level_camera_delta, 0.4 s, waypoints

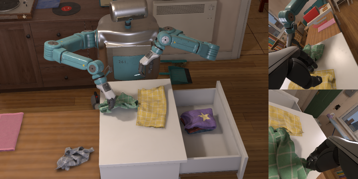R -147 1317 1421, 0 100 -1, 54 -1 -84, 0, tips 14 38 125, 22 51 126, 5 50 126. L 43 1259 1627, 0 100 0, 84 0 54, 24, tips 15 -27 124, 21 -66 126, 4 -66 125. Base. Camera 1600, -1 65 76, 100 2 0

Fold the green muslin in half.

R510450490493495495500t501509497i499494498m500497499 L499500499500501499501t500500500i500500500m500500500 B499500500
